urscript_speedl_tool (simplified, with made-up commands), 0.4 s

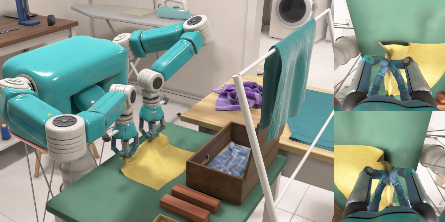R -142 697 1108, 0 100 0, -19 0 98, 2, tips 0 -8 117, 8 0 117, 0 7 121, -6 0 121. L -61 697 1231, 0 100 0, 98 0 20, 1, tips 0 5 117, 11 0 116, 0 -10 119, -6 0 119. Base. Camera 737, -1 44 90, 100 1 0

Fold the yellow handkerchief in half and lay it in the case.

right: speedl(in_tool([-0.024, -0.014, -0.073, 0.00, 0.00, -0.01]), a=5)
right: rq_move(255)
right: set_thumb([0.000, 0.003, -0.001])
right: set_index([-0.003, 0.000, -0.002])
right: set_middle([0.000, -0.004, -0.004])
right: set_ring([0.003, 0.000, -0.003])
left: speedl(in_tool([-0.013, 0.021, -0.072, 0.00, 0.00, 0.00]), a=5)
left: rq_move(255)
left: set_thumb([0.000, 0.000, 0.000])
left: set_index([-0.002, 0.000, -0.003])
left: set_middle([0.000, 0.000, 0.000])
left: set_ring([0.001, 0.000, -0.003])
set_base([0.000, 0.000, 0.000])
